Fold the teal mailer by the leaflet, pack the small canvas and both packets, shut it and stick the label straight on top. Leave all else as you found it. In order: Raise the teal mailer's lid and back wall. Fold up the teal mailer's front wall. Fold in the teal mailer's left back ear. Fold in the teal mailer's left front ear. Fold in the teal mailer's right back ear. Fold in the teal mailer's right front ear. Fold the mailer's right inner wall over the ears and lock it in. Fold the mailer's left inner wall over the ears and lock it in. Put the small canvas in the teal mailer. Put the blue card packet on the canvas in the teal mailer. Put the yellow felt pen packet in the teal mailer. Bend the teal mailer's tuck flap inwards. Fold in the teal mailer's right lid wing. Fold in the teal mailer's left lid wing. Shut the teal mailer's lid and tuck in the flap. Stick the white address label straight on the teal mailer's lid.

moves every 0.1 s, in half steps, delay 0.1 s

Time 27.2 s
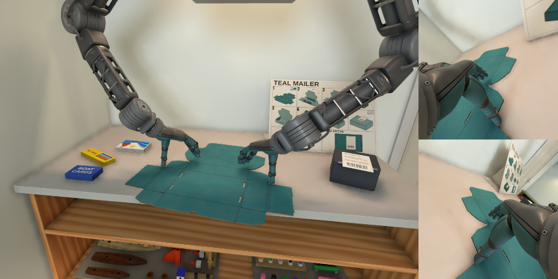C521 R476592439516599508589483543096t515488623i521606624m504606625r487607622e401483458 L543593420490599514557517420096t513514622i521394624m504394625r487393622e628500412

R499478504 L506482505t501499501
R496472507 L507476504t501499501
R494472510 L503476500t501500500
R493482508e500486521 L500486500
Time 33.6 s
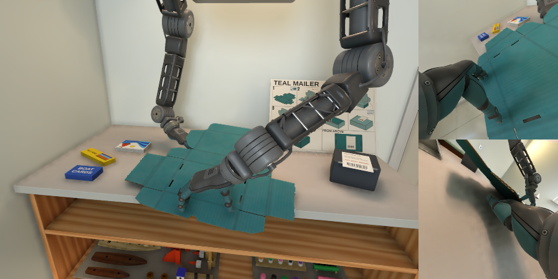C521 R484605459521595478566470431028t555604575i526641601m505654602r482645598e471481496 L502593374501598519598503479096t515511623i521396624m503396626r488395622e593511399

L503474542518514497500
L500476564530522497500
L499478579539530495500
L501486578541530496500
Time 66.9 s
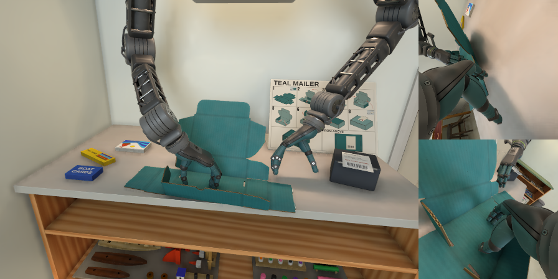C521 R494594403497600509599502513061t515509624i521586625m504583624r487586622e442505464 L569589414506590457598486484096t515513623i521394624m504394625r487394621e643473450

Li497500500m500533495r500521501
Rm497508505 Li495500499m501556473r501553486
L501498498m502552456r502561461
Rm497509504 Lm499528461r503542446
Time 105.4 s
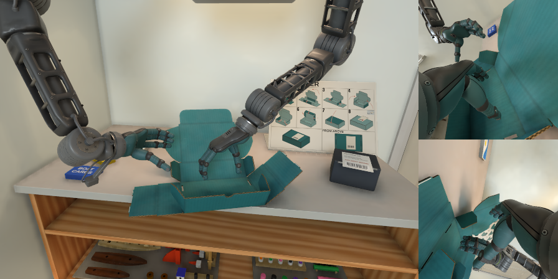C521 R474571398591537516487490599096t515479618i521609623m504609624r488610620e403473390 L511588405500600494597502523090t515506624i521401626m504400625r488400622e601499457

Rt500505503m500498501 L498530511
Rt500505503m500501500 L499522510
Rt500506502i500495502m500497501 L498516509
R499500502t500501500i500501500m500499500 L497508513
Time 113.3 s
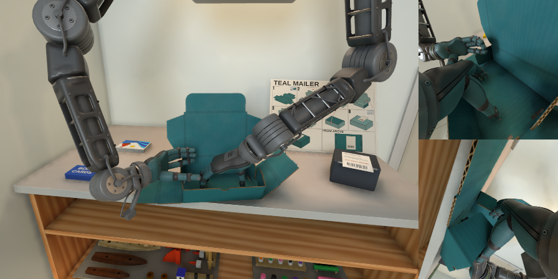C521 R491580396598506516484501599096t513489623i520607624m504607625r488607622e423493391 L514594398500597523599503488092t515507624i521400625m504399625r488399621e608509418

hold
Rt505499500i502501500
Rt505504502i502498501m500497500r499498500 Lm496502502
R500506506503500500500t502517502i501488502m500488500r499488500
R499508507
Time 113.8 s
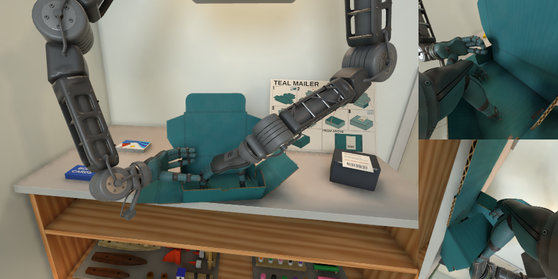C521 R491580396598506516484501599096t513489623i521606624m504605625r488605622e423493391 L514594398500597523599503488092t515507624i521400625m504399625r488399621e608509418

R501508508504500501500t502513500i500490500m500488500r500489500
R499508510t503509500i501491500m500488500r500489500
R501508511503498500500t504505500i501491500m500489500r500489500
R501510511t504504500i502497500m500495500r500495500
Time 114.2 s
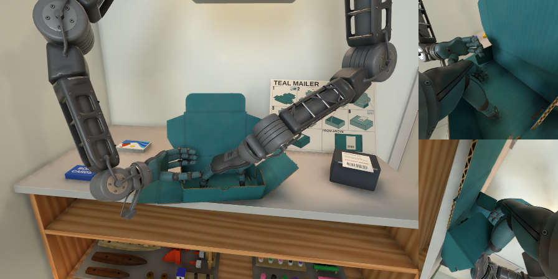C521 R491580397598507517483499599066t511507624i519588626m504589625r487589622e423493391 L514594398500597523599503488092t515507624i521400625m504399625r488399621e608509418

R501510511503500500500i502498499m500497500r500497500
R499510513t504507500i502499499m500498499
R500510516503500500500t505518498i501493499m500494499
R498510517t505522497i501491499m500493499
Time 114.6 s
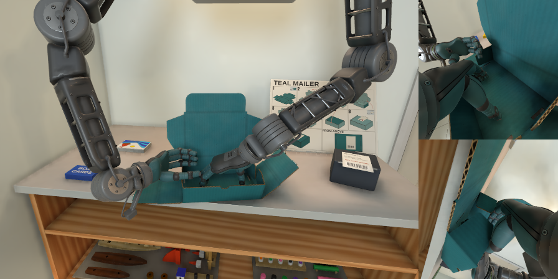C521 R491581397598508517483498599053t511513624i519580625m504583625r487585622e424493391 L514594398500597523599503488092t515507624i521400625m504399625r488399621e608509418

R498512517t505510499i502496500m500496500
R498512514501500498500t503497501i502503500m500500501
R500510516t502489503i502508501m500503501 Lm496501502
R498510517t502488502i502510501
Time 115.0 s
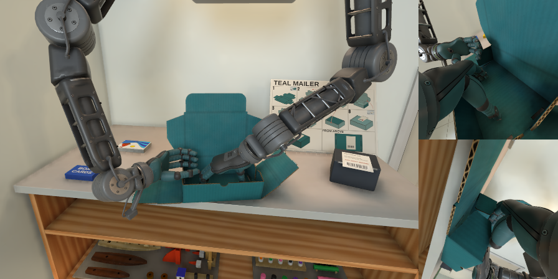C521 R491581398598509518483497598034t512526623i519571624m504579625r487584622e424494392 L514594398500597523599503488092t515507624i521400625m504399625r488399621e608509418

R497512519500500500500t503490501m500502500
R497514519i503509501m500502500
R497514519t504495501i503508500
Rt504496501i503508500 Lm495502502
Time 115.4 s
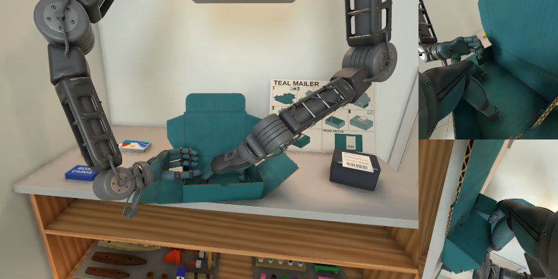C521 R491581399598510518482497598047t511516624i518574626m504582625r487584622e424494392 L514594398500597523599502488092t515507624i521400625m504399625r488399621e608509418

R495514517500500497500
Rt504497500
Ri504508500
R495514517
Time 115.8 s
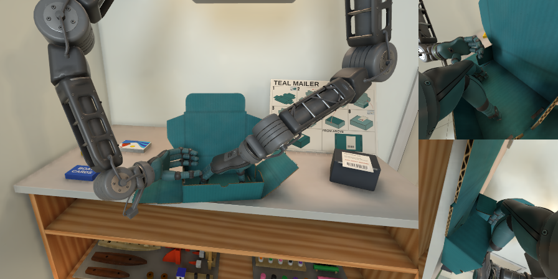C521 R491581399598510518482496598050t510514624i517575625m504582625r487584622e424494391 L514594398500597523599502488093t515507624i521400625m504399625r488399621e608509418

R494518519498502499500
R494520519
R493524520497500500500
R493526523496500499500m500501500
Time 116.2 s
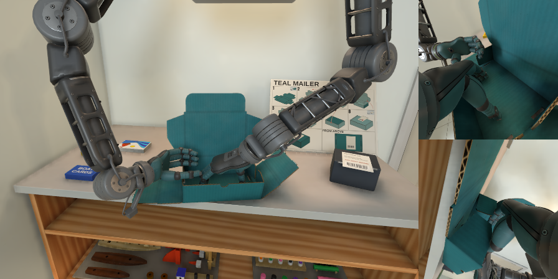C521 R491582399598511518482496598050t509514624i517575625m504582625r487584622e423493392 L514594398501597523599502488092t515507624i521400625m504399625r488399621e608509418

R494526524496502499500
R493526526t507497501 Lm494502502
hold
hold
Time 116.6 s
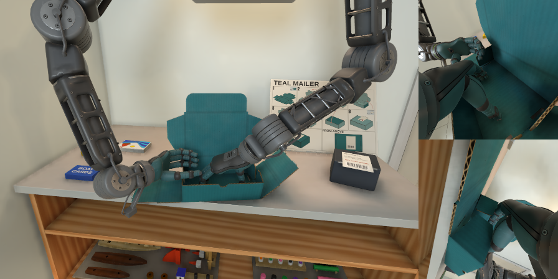C521 R491582399597514518482498598049t506514623i516573625m504583625r487584622e423493391 L513594399501597524599502487093t515507624i521400625m505398625r488399621e608509418

Lm493503502
Lm493504502
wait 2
R494520519t510513500i505500500m500489500r500486500
R494518516t510523497i504495499m500486499
R497516513t511530494i504490498m500485498 Lm493505502
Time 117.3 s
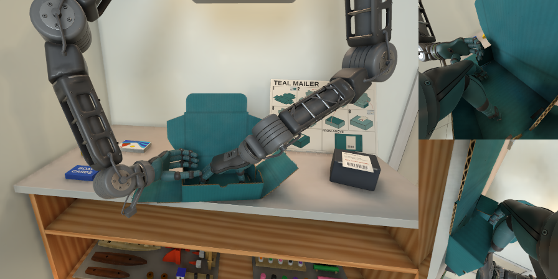C521 R491583399597515518482498598046t505516624i516572625m504581625r487582622e422493391 L513594399501597524599503487093t515507624i521400625m505398625r488399621e608510418

R499512510t510525493i503491498m500489498r500494500
R501510508t508516495i502494498m500491498r500494500
Rt506509498i501496499m500492499r500493500
Ri501497499m500494499r500494500
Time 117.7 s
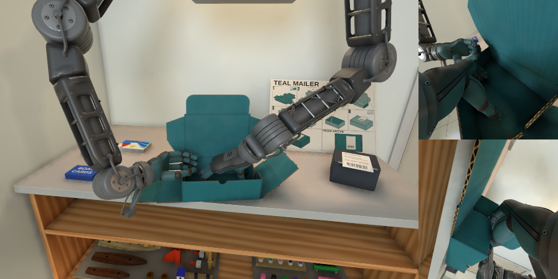C521 R491583399597514517483498598000t513548617i520556622m504564623r487568622e423493391 L513594399500597524599503487093t515507624i521400625m503399625r488399621e608510418

Rt505506498i501496499m500495499 Lm494505503
R501508508500500497500t504506498i501495499m500496500
Rt504504500i501496500
R501510508t503500501i501498500m500499501
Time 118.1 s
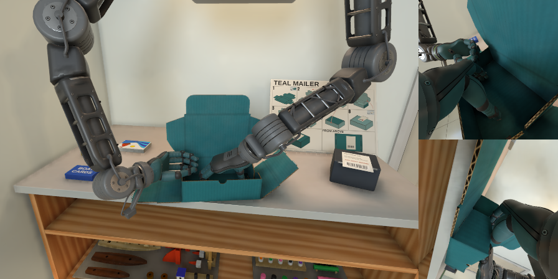C521 R491583399598513517483498598000t513549618i520556622m504558623r487563622e423493392 L513594399501597524599503487093t515507624i521400625m503399625r488399621e608510418

R501510508t503496503i501499501m500501501 Lm495505502
Rt503494503i501501501m500502501
Rt502492503i501502501m500502501
R500510506t502492503i501503501m500502501
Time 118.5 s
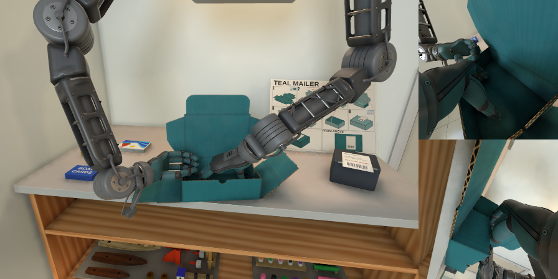C521 R491583400598513518483497598000t513545620i520555624m504558624r487563622e423493392 L513594399500597524599503487092t515507624i521400625m503399626r488399621e608509418

Rt502493502i501504501
R500510506t503494502i501505501m500501500
Rt503495501m500501500 Lm496504502
Rt503495501
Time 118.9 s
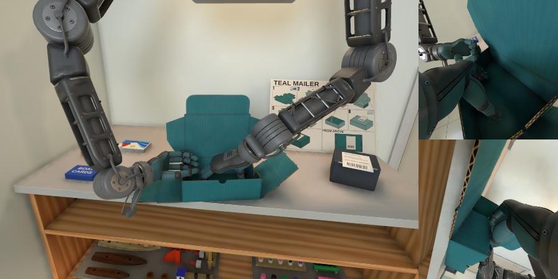C521 R491583400598513517483498598004t512539623i520555624m504560625r487563622e423493392 L513594399500597524599503487092t515507624i521400625m503399625r488399621e608509418

Ri501505501
Rt503496501m500501500
Ri501506501
Rt504496501 Lt500496500i500503500m497506501r500504500
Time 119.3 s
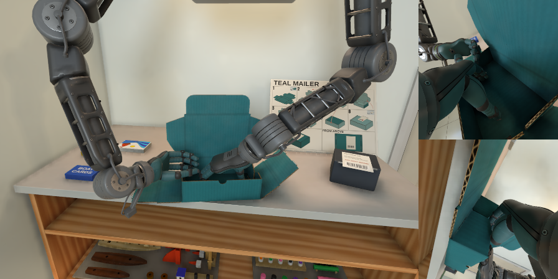C521 R491583400598513517483498598006t511537623i520555624m504561625r487563622e423493392 L513594399500597523599503487092t515507624i521400625m504399625r488399621e608509418

L510510501t500487500i500512500m499512500r500513500
L508494499m500512500r500513500
R500510506 L507472498t499489500i500510500r500513500e502498510
R499510504 L503452500t499488500i500511500m501512500r500513500
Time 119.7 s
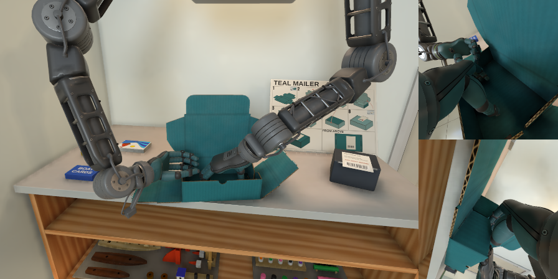C521 R491583399598513517483498598008t511535623i520556623m504562625r487563622e423493392 L514593399503597523599500487073t516496625i521410626m503406625r488410621e608510418

L502438501498498499500t500489500i500511500m500512500r500505500
L508432499497498500500t500496500i500505500m500511500r500505500
L520430502496496505500t500497500i500504500m500505500r500503500
L531430504495494509500m500500499
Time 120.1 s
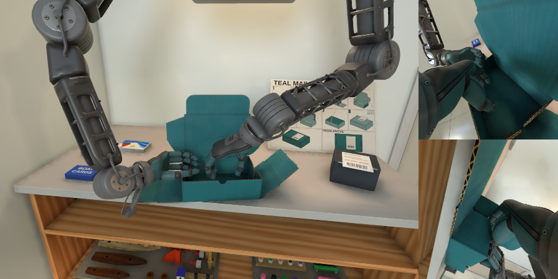C521 R491583399598513517483499598009t511535623i520557624m504562625r487563622e423493392 L515581398504597522599499489049t515485624i521421626m504421625r488419621e612508421

L550442510492492512500t501490499i500507499m500501499
L568456514492490515500t500499500i500502500m500501500
L586470520491488516500i500499500
L599480523488488519500e608404526
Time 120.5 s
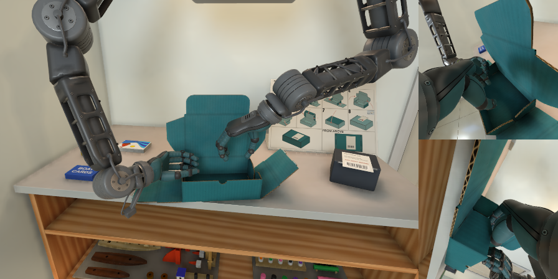C521 R491583399598513517483499599009t511535623i520557624m504562625r487563622e423493392 L524569399495598517600506494041t515480624i521426625m504422625r488422621e627500425

L601490528488488519500
L596498531488488519500
L588502530490488518500
L571504525491490513500
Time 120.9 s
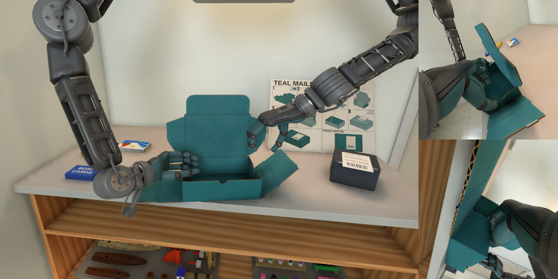C521 R491583399598513517483499599009t511535623i520557624m504562625r487563622e423493392 L543565404480598508598520501045t515483625i521423625m504423625r488422621e648479427

L549506514493492508500
L532508509496494507500
L526508510498496506500e507484522
L528506511496496507500e500488551
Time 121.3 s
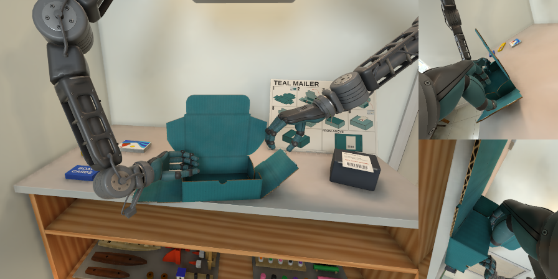C521 R491583399598513517483498599009t511535623i520558624m504562625r487563622e423493392 L554566407473596502596527506046t515483625i521423625m504423625r488422621e656467420

L528504511496496507500e496488565
L528504511496496507500
L529506509496496505500
L532508509496496507500
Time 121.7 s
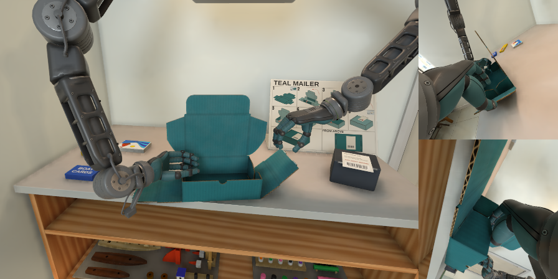C521 R491583399598513517483498599009t511535623i520558624m504562625r487563622e423493392 L559567410468595499594532508046t515483625i521423625m504423625r488422621e655465431

L541518514495498514500
L551530518497498521500
L548538518497498524500
L536542510497500521500
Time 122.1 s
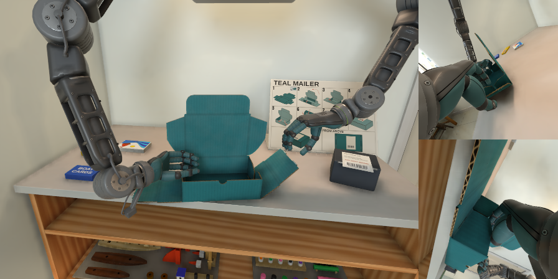C521 R491583399598513517483498599009t511535623i520558624m504562625r487563622e423493392 L567571412459591496591541509046t515483625i521423625m504423625r488422621e650465445

L514548505498502517500e469550505
L499550502499502510500e471552493
L494534500500500506500
hold
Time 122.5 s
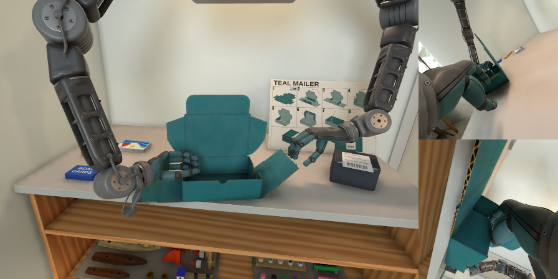C521 R491583399598513517483498599009t511535623i520558624m504562625r487563622e423493392 L571580413448585495585553508046t515483625i521423625m504423625r488422621e643475449

hold
hold
hold
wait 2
L503500503
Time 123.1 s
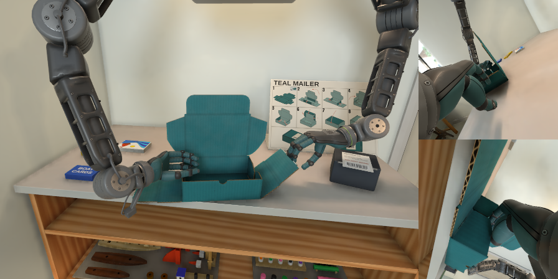C521 R491583399598513517483498599009t511535623i520558624m504562625r487563622e423493392 L571581413447585495584553508046t515483625i521423625m504423625r488422621e642476449

hold
L503500503
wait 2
L489496501
L473492500
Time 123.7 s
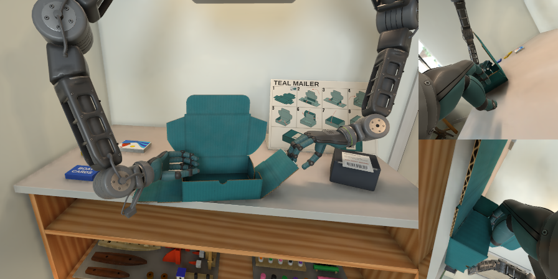C521 R491583399598513517483498599009t511535623i520558624m504562625r487563622e423493392 L571581414447585495584553508046t515483625i521423625m504423625r488422621e642476449

L460488500
L452488497
L440482495500500494500e502500494
R497510503t504499501i501502501 L433476494501500490500e508498488
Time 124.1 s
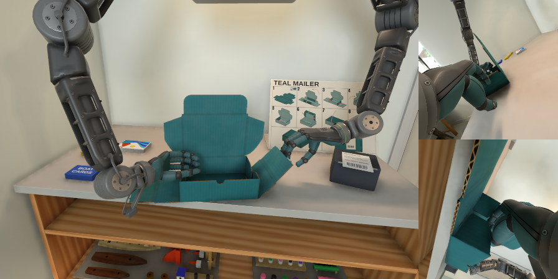C521 R491583399598513517483498599010t511535623i520559624m504562625r487563622e423493392 L564579413447584495584554508045t515483625i521423625m504424625r488422621e641477450

Rt504502500m500499500 L426474493e503506487
Rt504504499i501499500 L422482492t500504500i500496500m500494501r500496500e493518486
Rt502503500 L436486494m500493501
Rt501500500i500499500 L457492494
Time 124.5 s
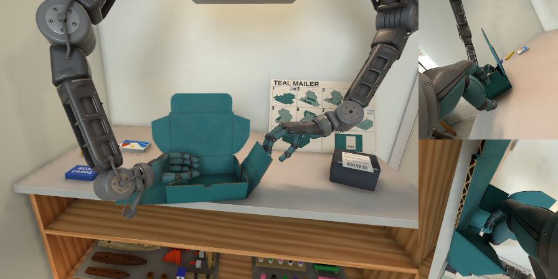C521 R491584400598513517483499599011t515535623i521560625m504561625r487563622e424494392 L550574412450587495586550508047t515484625i521422626m504422625r488422621e642478447

Ri500501500 L469498496
Rt500498500m500501500 L469504499
L460514497m500500499
Rt500498500 L453526496m500501500
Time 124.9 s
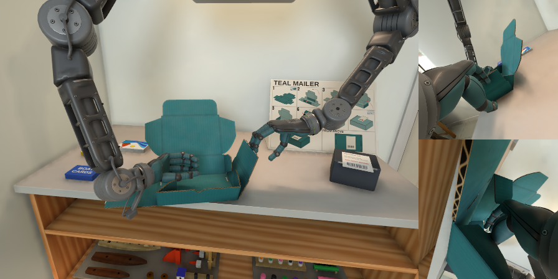C521 R491584400598512517483498599010t515535623i521560625m504561625r487563622e424494392 L542573411450587495586550508054t515487625i521419625m504417626r488419621e639481446

Rt500497501i500502501 L459534496500500494500m500502500
L471538496501500490500m500502500e486530474
L486526498502500491500e494518476
hold
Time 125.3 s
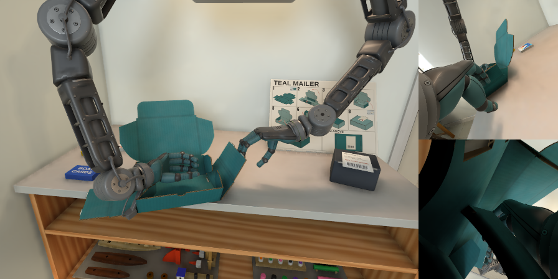C521 R491584400598512517483499599014t515532624i521562625m504562625r487563622e424494392 L533580411453588495588547508054t515488625i521419625m504419626r488419621e634488443

hold
hold
hold
hold
hold
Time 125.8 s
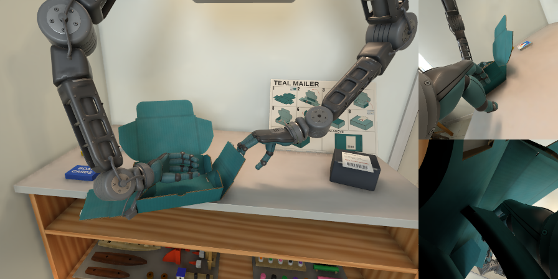C521 R491584400598512517483499598015t515532624i521562626m504562625r487563622e424494392 L533581411455589496589546509053t515488625i521419625m504419625r488419621e634489442

hold
L500502500
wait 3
L498500499e496502507
Le486502522
Le477500536
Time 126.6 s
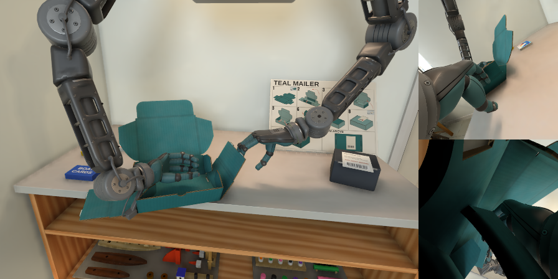C521 R491584400598512517483499599015t515532624i521562626m504562625r487563622e424494392 L533581410455589496589546509053t515488625i521419625m504419625r488419621e634489442

Le470500543
R500496500t500490500i500510500m500511501r500510500 L506496502t500511500i500489500m500489500r500489500e478496540
R500484500t500478500i500521500m500518501r500520500 L514484505t500519500i500482501m500478500r500479500e502484525
R501472498t500467500i500532500m500531501r500529500 L523470507t500518500m500480500
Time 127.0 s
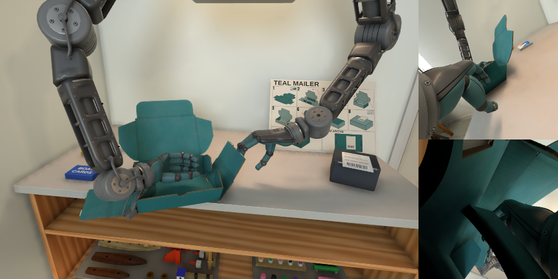C521 R491584400598512517483499598019t515530624i521564626m504564625r487564622e424494392 L533581411455589496589546509057t515489625i521417626m504417625r488417622e629489450

R501462498t500469499i500532499m500535499r501528501e471472488 L526464507t500512499i500491499r500490500
R497460497t500479499m500526499r501521500 L522460506498500499500i500496499r500497500
R493460496t500487498m500514499r500513499 L513458503500498497500
R481466494i500504499r500509498 L506458502501498493500
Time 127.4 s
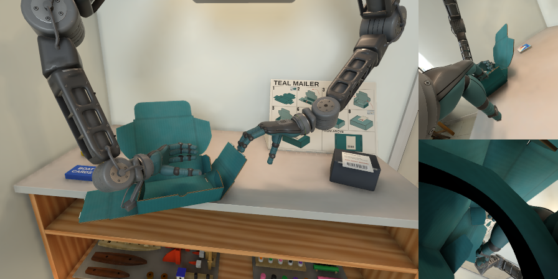C521 R491577399598512517483499599092t515494624i521602625m504602626r488598623e418489390 L538574412455589496589545509093t515508624i521402627m504398625r488398622e634482452

R465470491499498502500 L500460500502496489500
R450476488499498504500 L494460498502494486500e533478478
R440480487498498506500t500499500r500501500 L486464498502492486500e519484490
R437484487496498507500 L476466500502492486500e494494519
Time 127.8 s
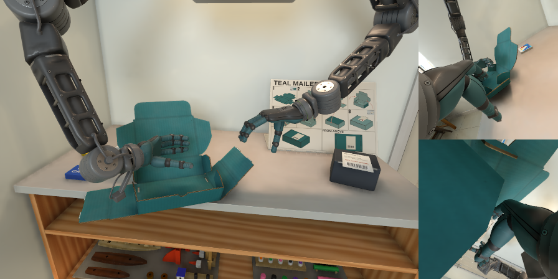C521 R484571398597514518482499598096t515488623i521606624m504606625r488607621e410483390 L539565412462592495592538512096t515509624i521398625m504397625r488398622e642477448

R437488487496498507500 L463470497502492486500
R438490488498498509500 L449478495502490483500
R444492494499500507500 L436488494503488479500
R454494494499500507500 L424494492501488477500
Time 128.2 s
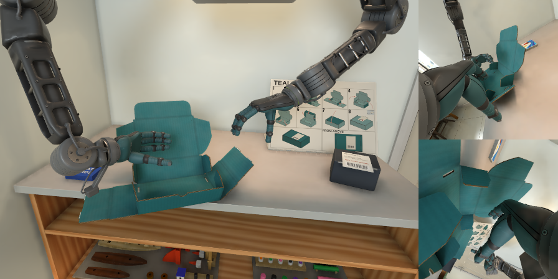C521 R471568395596520519481500598096t515488623i521606624m504606625r488607621e404476392 L532559411472596494594529518096t515509624i521398625m504397625r488398622e633477460

R460496494500502506500 L419498490503490479500m500501500
R461496495500502506500 L417502491503492481500e377526533
R461498495502502507500 L413510487500494484500e412538497
R464500495502502507500 L411518483499496489500e432550475
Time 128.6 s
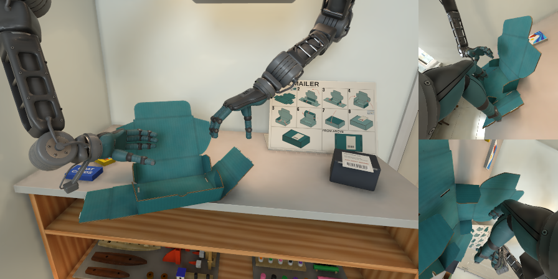C521 R462567394595524518482499598096t515488623i521606624m504606625r488607621e400473393 L516559410487599496596514526096t515509624i521398625m504398625r488398622e603482476

R466500497503504505500 L405526483501496490500e435558459
R469500499502504504500 L401530482501496490500e439560449
R472500499502502504500 L404532482499496492500e442558439
R474500499502502504500 L412532482500496494500e449554434
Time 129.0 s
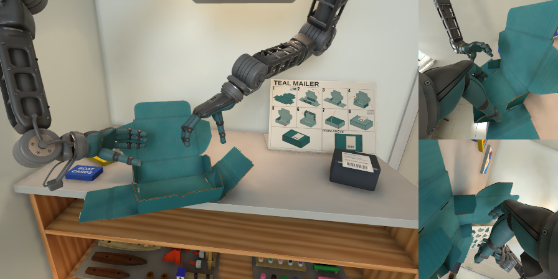C521 R455567394595528516484497599096t515488623i521606624m504606625r488607621e398471395 L496564407495600496596506529095t515509624i521398625m504398625r488398622e589493468

R479500497502502504500 L425530485501496496500e460546436
R483500498 L443522490501498496500e469534444
R491500498502502501500 L468512494e485518466
Le495506488
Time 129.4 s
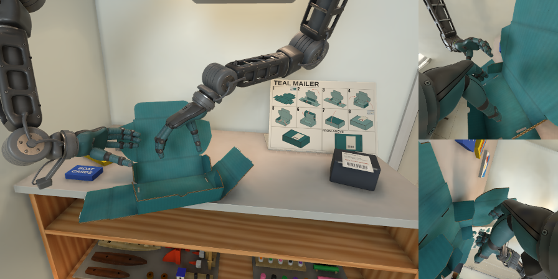C521 R450567393594530515486496599096t515488623i521606624m504606625r488607621e397470395 L481570403500600496595502531095t515509624i521398625m504398625r488398622e580503455

R502500501500500500500
L502500501
hold
hold
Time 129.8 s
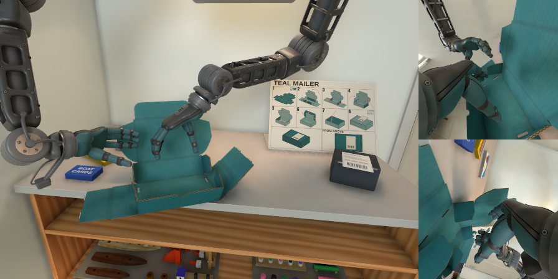C521 R450567393594531515486495599096t515488623i521606624m504606625r488607621e397470396 L479571403500600496595501531095t515509624i521398625m504398625r488398622e579503454

L503522503500498500500e509508484
L502546504e514516472
L505564504500496500500e507514474
L503568505
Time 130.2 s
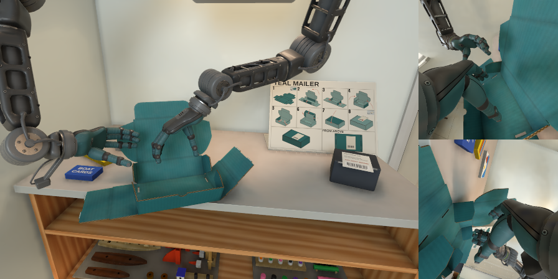C521 R450567393594531515486495599096t515488623i521606624m504606625r488607621e397470396 L480575404500600496595501532095t515509624i521398625m504398625r488398622e580505451

L505566510500496500500
L506558511
L508544515
L508532515
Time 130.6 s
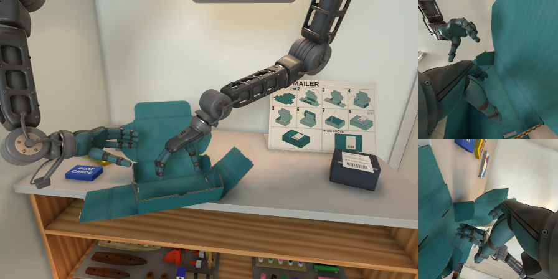C521 R450567393594531515486495599096t515488623i521606624m504606625r488607621e397470396 L481588405500600496594501534095t515509624i521398625m504398625r488398622e579506449

L510522516
L510516519
L510508522
L510504522
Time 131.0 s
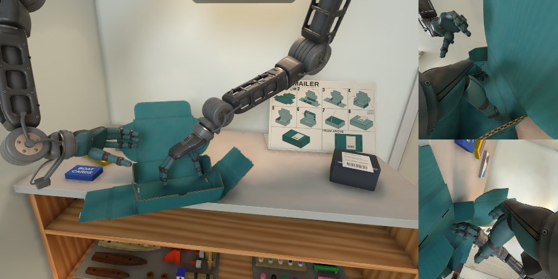C521 R450567393594531515486495599096t515488623i521606624m504606625r488607621e397470396 L483594409500600496594501534095t515509624i521398625m504398625r488398622e579506449

L510500516500506500500
L506500511500512500500
L508500509500520500500
L512500513500524500500
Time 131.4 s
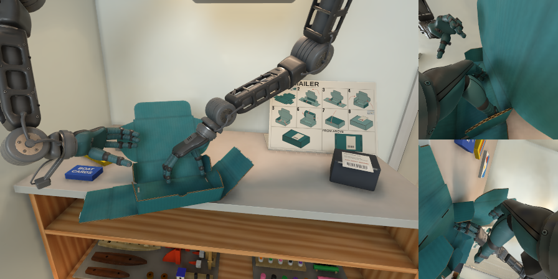C521 R450567393594531515486495599096t515488623i521606624m504606625r488607621e397470396 L484594412500600496595501530095t515509624i521398625m504398625r488398622e582506450

L524502515500526500500
L532502515500524500500
L539500513500522500500
L543500514502520501500
